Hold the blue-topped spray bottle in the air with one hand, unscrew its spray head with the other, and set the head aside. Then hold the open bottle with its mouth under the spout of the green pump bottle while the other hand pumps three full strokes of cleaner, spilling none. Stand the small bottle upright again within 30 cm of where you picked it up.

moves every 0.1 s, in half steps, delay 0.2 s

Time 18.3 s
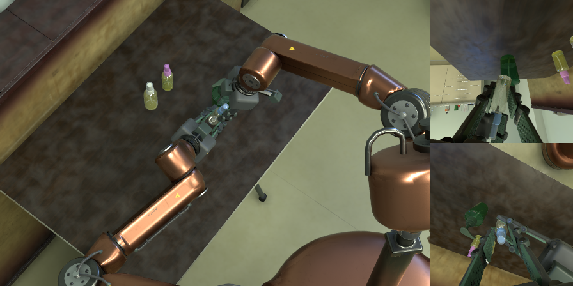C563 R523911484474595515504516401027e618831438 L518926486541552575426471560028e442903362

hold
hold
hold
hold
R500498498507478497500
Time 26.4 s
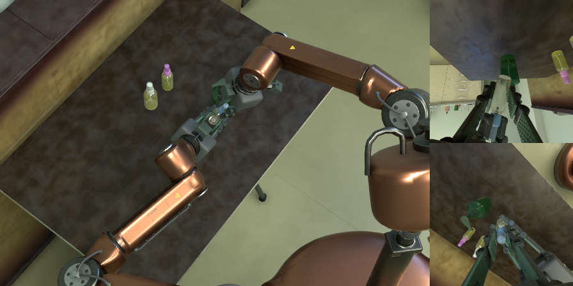C563 R523910484474595515532523408020e618831438 L518925486541551575426471560028e442903363

R502498498514450493500
R502498498523414487500
R502498500531388482500
R502498500535368479500
R502498500538360478500
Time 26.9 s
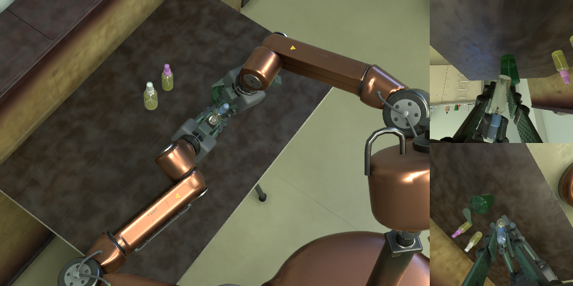C563 R523910484474595515563529428020e619833439 L519925486541551575426471560028e442903362

R502498500538358476500
R502498498538358476500
R502498498538358476500
R502498498538356476500
R502498498538356478500e505512507
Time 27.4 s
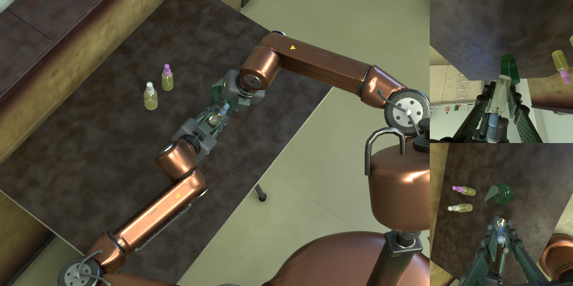C563 R523910484474595515596523517020e621837441 L519925486541551575426471560028e442903363

R502496498538356478500
R502496498538356478500
R502496498538356476500
R502498498538356476500
R502498498538356476500
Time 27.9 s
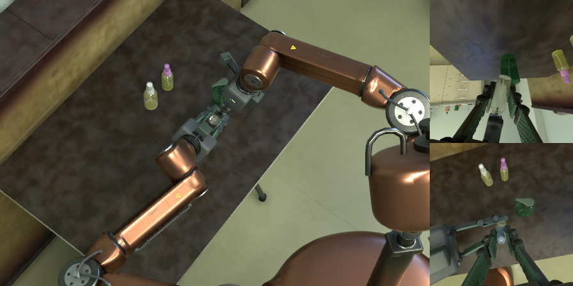C563 R523909484474595515540497591020e621840443 L519925486541551575426471560028e442903363

R502496498538356476500
R504496499538356478500
R504496501538356478500
R504496501538356478500
R504496501538356476500
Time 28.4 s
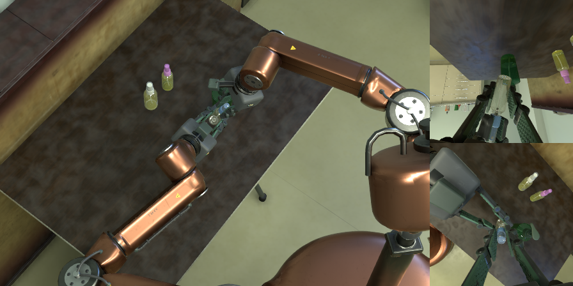C563 R523909484474595515447473581020e622843444 L519925486541551575426471560028e442903363

R502496498540356476500
R502496498540356476500e502506502
R502494498538360478500
R502494500534374479500
R502496500529396482500
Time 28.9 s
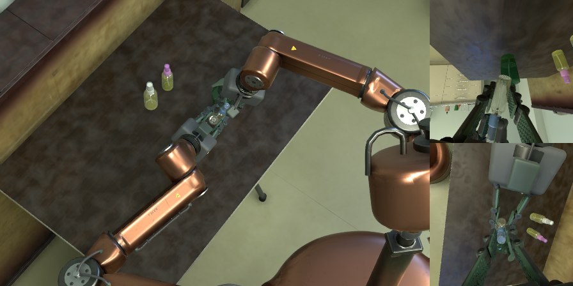C563 R523909483474595515403475494020e623845445 L519925486541552575426471560028e442903363

R502500500519430488500
hold
hold
hold
hold
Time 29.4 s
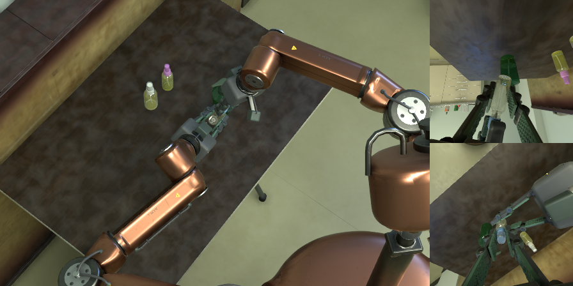C563 R523909483474595515416486448020e623846445 L519926486541552575426471560028e442903363

hold
R502494498 L500500500
R502490498 L498504500
R505480497 L496510501
R507472495 L494518501
R512462494 L493526503
R512458492 L493530503
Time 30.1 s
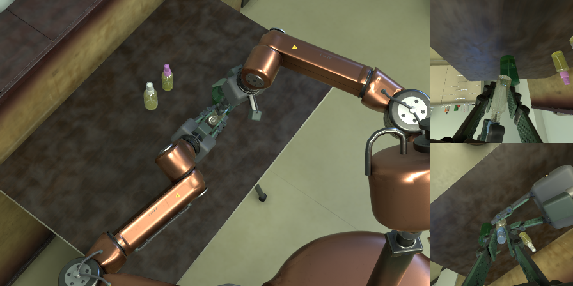C563 R524907483474595515416486448020e623846445 L518926486541552575426471560028e442903362

R514456491 L493532505
R516460491502500500500 L491532504498500502500
R526476496506504499500 L487528505495500503500
R538498505513508499500 L481524504490502506500
R553534512521514499500e554476504 L470516506485502511500
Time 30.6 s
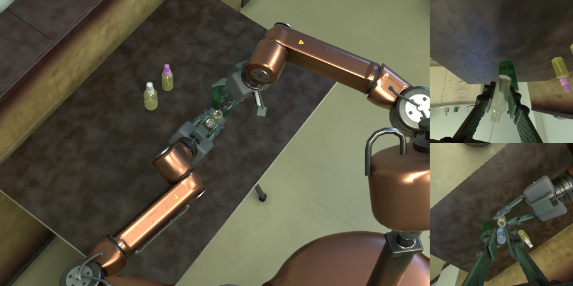C563 R526899482473595516416485447020e627841445 L517933487541552575426471561028e443905362

R563564520527520498500 L463510508478504514500
R564588527533524501500 L460506513474504517500
R566602535536526504508 L458504521471506520500
R562612545538526505500 L459504528469506520500
R554614549538524505500 L461506534469506520500
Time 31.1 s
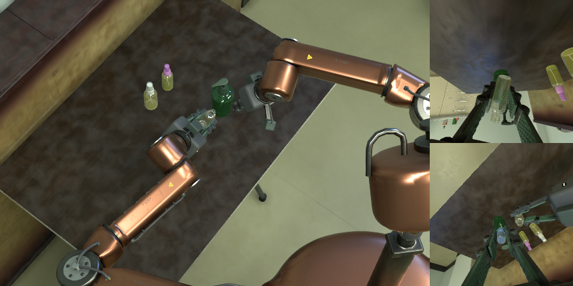C563 R537910486477590536410494457020e637838445 L510935489537565566430473566028e442895367

R545614553538524505500 L464506541469506520500
R537612555536524506500 L469506546471506520500
R529606552532520505500 L475506546474506517500
R521596542527516506500 L481506541478504514500
R515580524520512504500 L488502528486502509500
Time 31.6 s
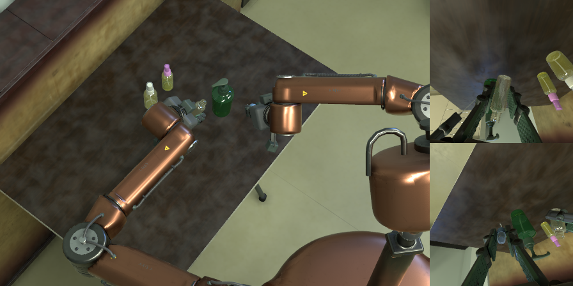C563 R546933496482578560404500472020e636842447 L503937497531581550436479574028e447888382

R511568505514508503500 L492502517492502506500
R507558489
R506552481
R506548481
R504538482e487516501
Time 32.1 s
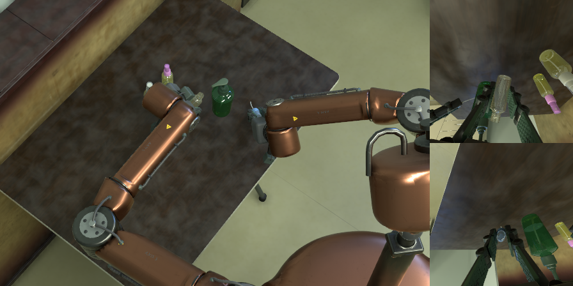C563 R549946498484571568403500477020e631850448 L501938501528585544438481576028e450887389

R505528489
R504518493
hold
R500504498498500500516 L502496500
R500502498
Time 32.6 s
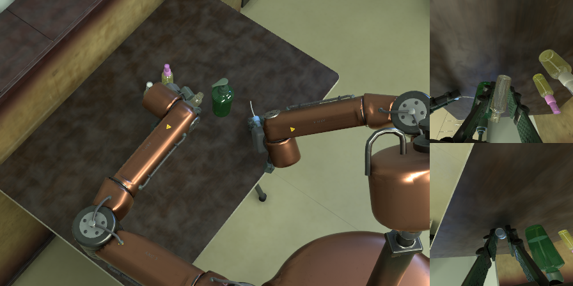C563 R549952496484571568403500477020e630852448 L501938501528585544438481576028e450887389

hold
hold
hold
hold
hold
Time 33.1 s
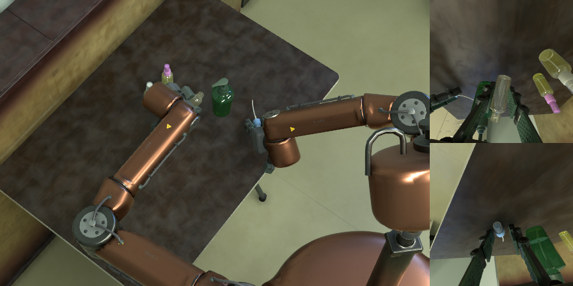C563 R549952496484572568403500477037e630853448 L501937501528585544438481576028e450887389

hold
R500490498
R501482494
R502462490
R501446488502498500463
R494422490504496501500 L502500498
R487408495503492503500 L506500499500498500500
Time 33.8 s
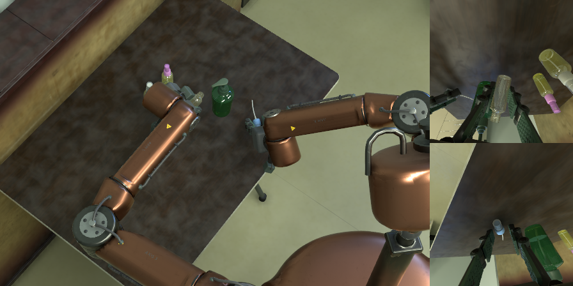C563 R549949495484572568403500477036e631849448 L501938501528585544438481576028e450887389

R474396504507486504500 L512500501500496500500
R464392514509482504500 L518498502500492500500
R452394520513478507500 L524498503500490500500
R449398525513476507500 L528498504500490500500
R446406529515476507500 L528500504500492500500
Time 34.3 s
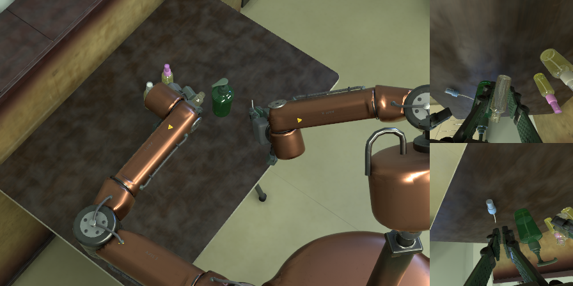C563 R545931495477569569405499469000e635839445 L503938502527585545436481575028e451888390

R446414531515476507500 L525500506500494500500
R447424533517476508500 L521500505
R445434533517476508500 L518500504
R447446533517476508500 L514500503
R452458532517478508500
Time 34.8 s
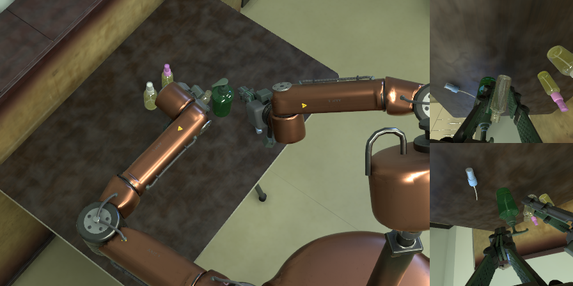C563 R535914501463560571411499455000e636834444 L508938503525585546433481571028e452889392

R459478526515480507500 L506498501
R469498520511484507500
R478514514507490504500e493518503 L502498500
R488522509505494503500e490516506
R495524503e493514505
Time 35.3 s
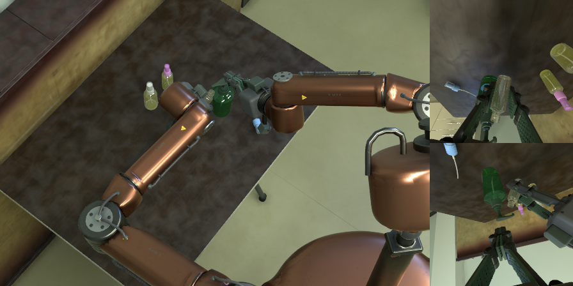C563 R526908507451552570418500443000e635836445 L509938503525585546433481571028e453889393

R498518500
hold
hold
R500502500
hold
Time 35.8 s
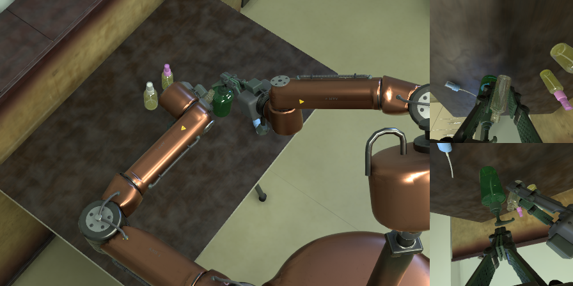C563 R525912507449550570419500441000e634838445 L509938503525585546433481571028e453889393

hold
hold
R500506500
R500512498
R500522498
R500528498
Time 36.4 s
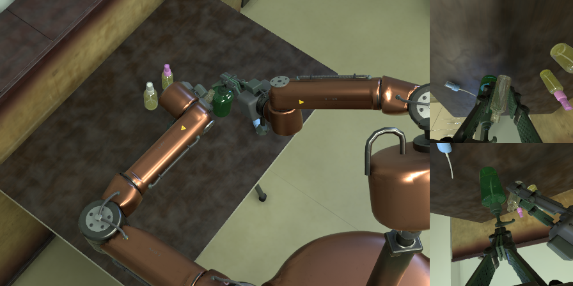C563 R525913507449550570419500441000e634839446 L509938503525585546433481571028e453889393

R502538498
R502542500
R502542500
R502538500
hold
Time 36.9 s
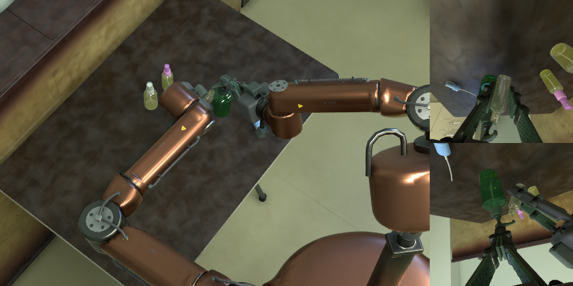C563 R525916507449549571419500441000e634842446 L509937503525585546433481571028e453889393

R502530498
hold
hold
hold
hold
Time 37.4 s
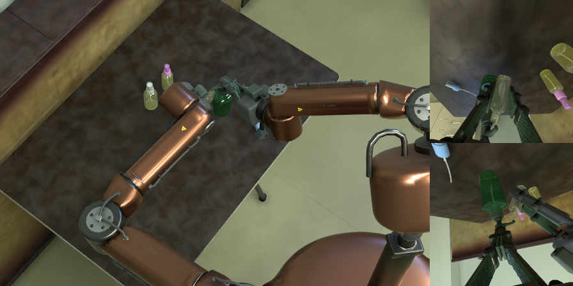C563 R525917507448548571419500441000e634843447 L509937503525585546433481571028e453889393

hold
hold
hold
R502520500
R502510500
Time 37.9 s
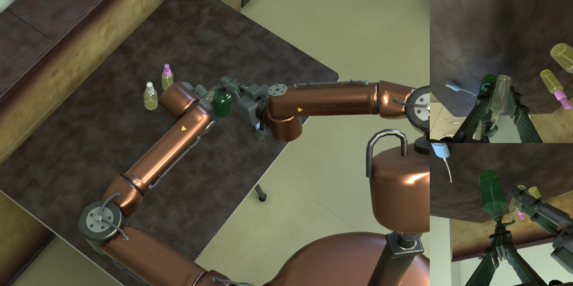C563 R525917507448548571419500441000e634843447 L509937503525585546433481571028e453889393

R502496500
R502484500
R502476500
R502478500
R500486500
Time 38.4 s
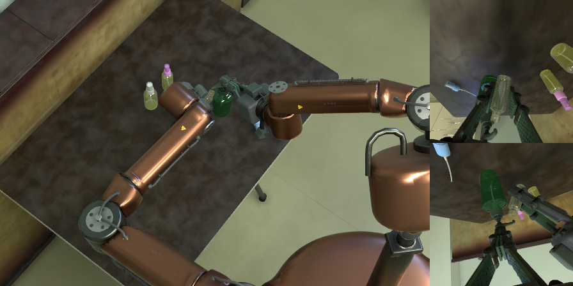C563 R525915507449549571419500441000e634840446 L509937503525585546433481571028e453889393

hold
R500500500
R500510498
R502522498
R500530498
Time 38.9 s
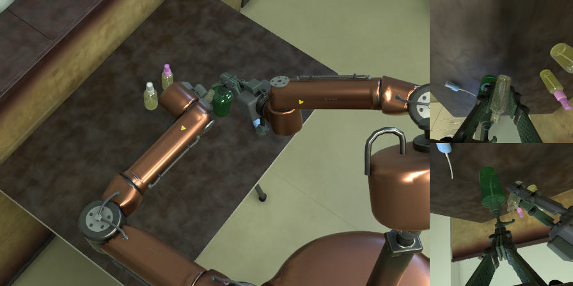C563 R525913507449550570419500441000e634839446 L509937503525585546433481571028e453889393

R502538498
R500542500
R502542500
R502538498
R502534498
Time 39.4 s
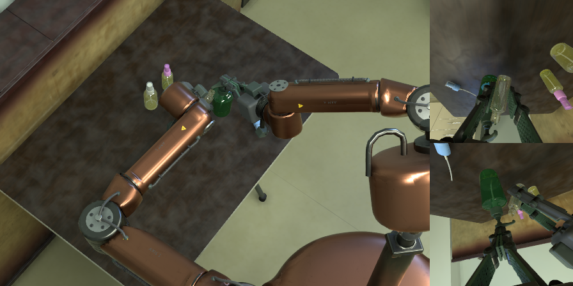C563 R525916507449549571419500441000e634842447 L509937503525585546433481571028e453889393

hold
hold
hold
hold
hold
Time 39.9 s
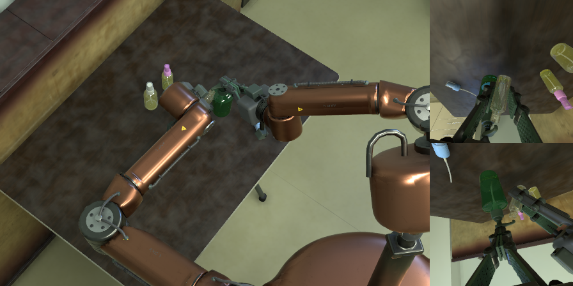C563 R525917507449548571419500441000e634843447 L509937503525585546433481571028e453889393

R502520500
R502510500
R502496500
R502484500
R502476498
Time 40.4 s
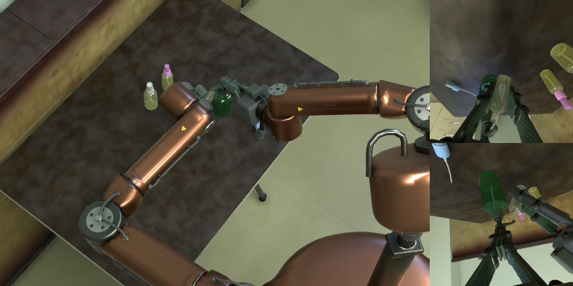C563 R525917507449549571419500441000e634842447 L509937503525585546433481571028e453889393

R502478500
R500486500
hold
R500500500
R500510498
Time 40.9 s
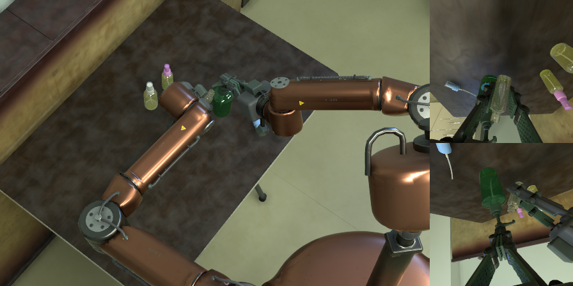C563 R525913507449550570419500441000e635839446 L509938503525585546433481571028e453889393

R502522498
R502530498
R502538498
R500544500
R500542500
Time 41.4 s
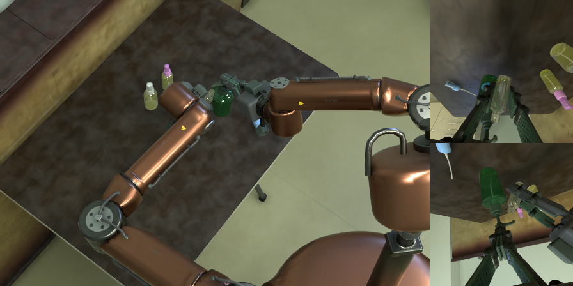C563 R525914507449549570419500441000e635840446 L509937503525585546433481571028e453889393

R502538498
R502532498
hold
hold
hold
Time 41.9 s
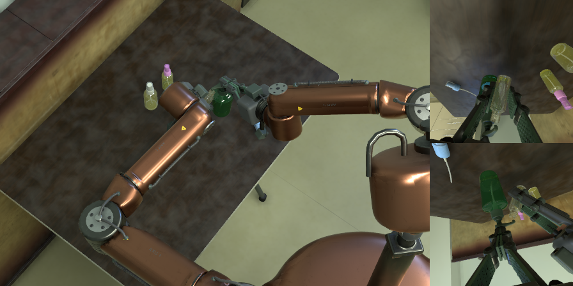C563 R525917507449548571419500441000e634844447 L509937503525585546433481571028e453889393

hold
hold
hold
hold
hold
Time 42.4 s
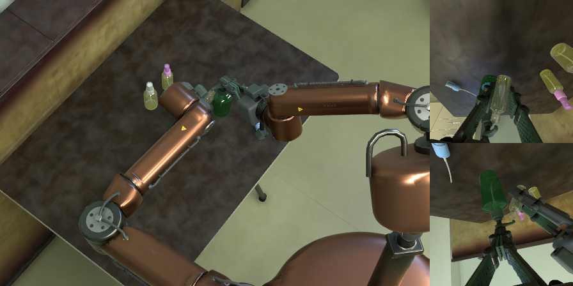C563 R525917507449548571419500441000e634844447 L509937503525585546433481571028e453889393

hold
R502526500
R502522500
R502512500
R502502500e491484494
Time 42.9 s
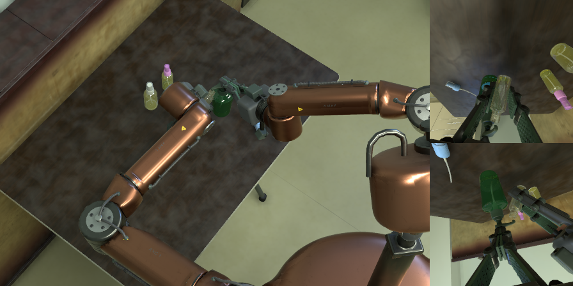C563 R525917507449548571419500441000e634844447 L509937503525585546433481571028e453889393

R502490500e497478493
R502480500
R502472500 L494500499
R502468498 L489500495500500498500
R503464497 L479502491501500496500
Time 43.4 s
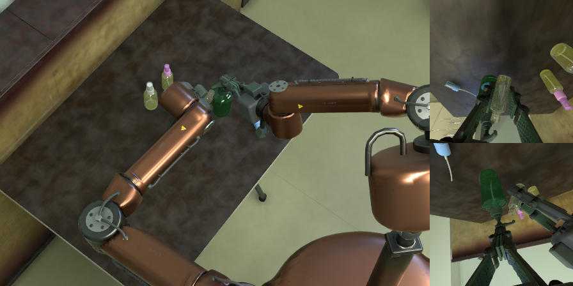C563 R525914507449549571419500441000e634840446 L509937503525585546433481571028e453889393

R504458491 L473504486504500493500
R510456482 L471510485507500485500
R518460475498500498500 L474516486512498476500
R526462467 L481522492516498467500
R532464460498500498540 L487524495519498459500
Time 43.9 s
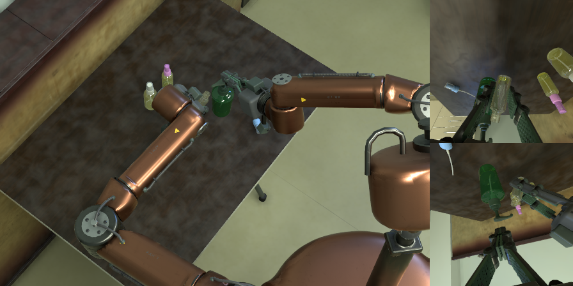C563 R526907506449550570419500441000e637834444 L505938501529583548432483571028e449890387

R535464455498500498540 L491526496520500455500
R535466453496500499540 L491526496521500453500e485542441
R533468456496500499540 L490526498520500455500e491544449
R530472460496500499540 L490526498519500461500
R524478468498500498537 L492528498515500469500
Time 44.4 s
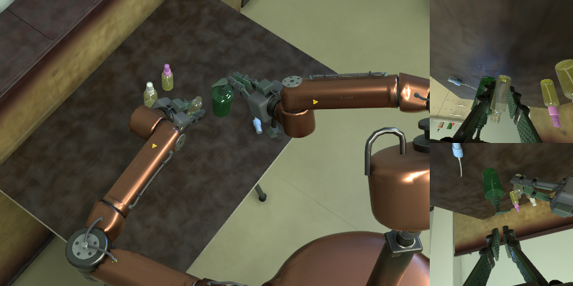C563 R532900498450552569419500441019e644827442 L503943500549566557428494569028e445898375

R517484477 L496528499511500478500
R511492486 L498526500507500485500
L500522500
R503498497 L500516498
L500510500
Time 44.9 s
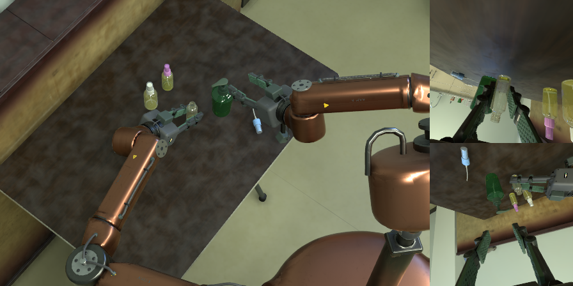C563 R536897493450553569419500441060e647823440 L501948500560551562428501569028e446906371

L500506500
L500504500500500500529
hold
hold
hold
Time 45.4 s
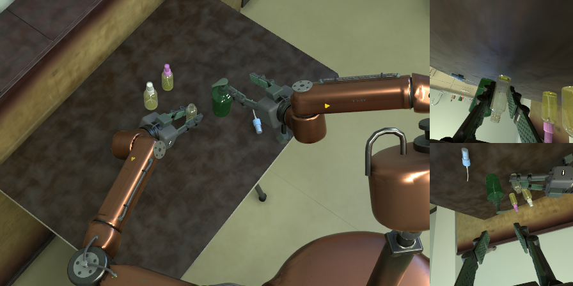C563 R536896493450553569419500441060e647823440 L501950500560550562428501569031e447907371

R500498498
hold
hold
hold
L495494495
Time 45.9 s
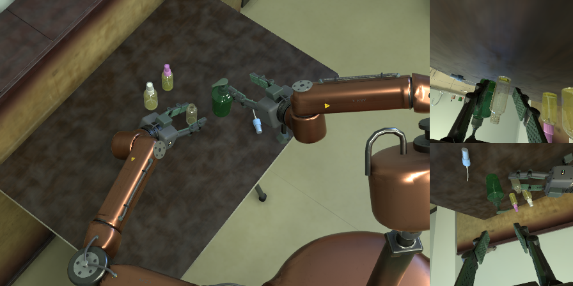C563 R536896493450553569419500441060e647823440 L501950500560550562428501569058e447907371

L491490488
L479480477
L469472464
L457458453
L449446445
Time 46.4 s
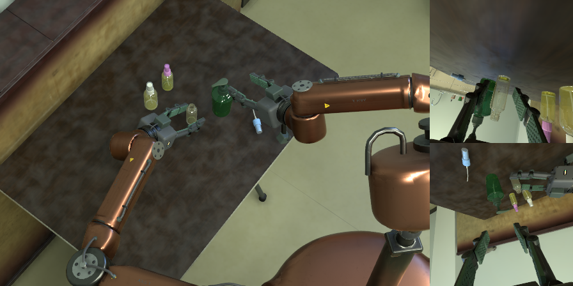C563 R536896493450553569419500441060e647823440 L500949499560550562428501569058e446906369

L447440443e468444443
L450440448
L462448459
L472464469498502500500
L486478482
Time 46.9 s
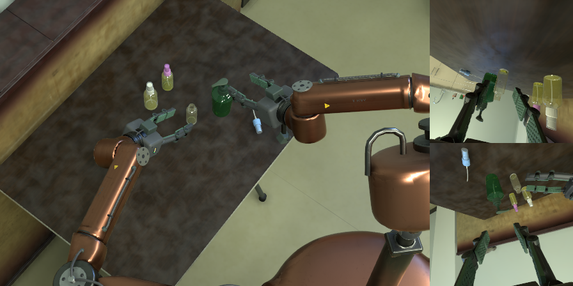C563 R536896492450553569419500441060e647823440 L490939488560550563427501569058e439896357

hold
hold
hold
hold
hold
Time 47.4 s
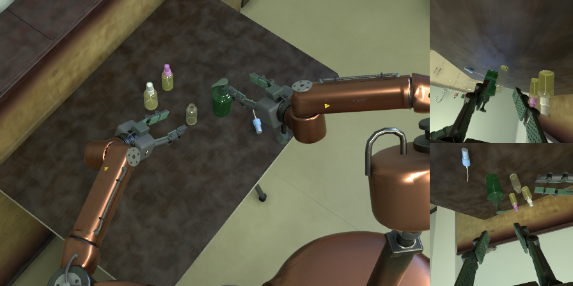C563 R536896493450553569419500441060e647823440 L487935485560550562428502569058e438893355

hold
hold
hold
hold
hold
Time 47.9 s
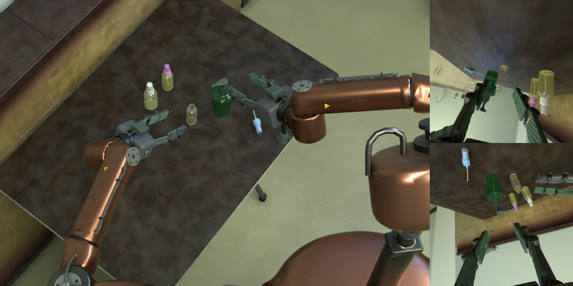C563 R536896492450553569419500441060e647823440 L487935485561550562428502569058e438894355

hold
hold
hold
hold
hold
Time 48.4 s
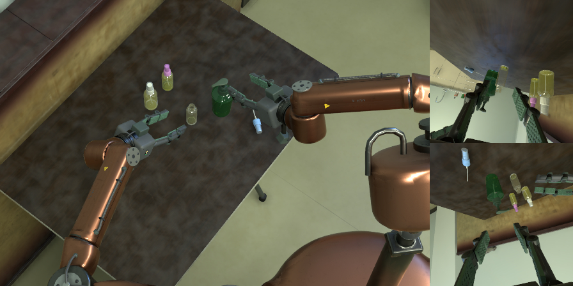C563 R536896492450553569419500441060e647823440 L487935485561550562428502569058e438894355

hold
hold
hold
hold
hold
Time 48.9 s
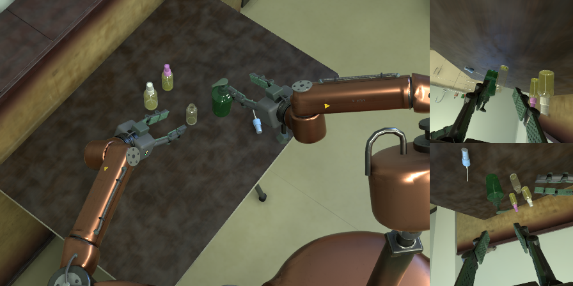C563 R536896492450553569419500441060e647823440 L487935485561550562428502569058e438894355

done
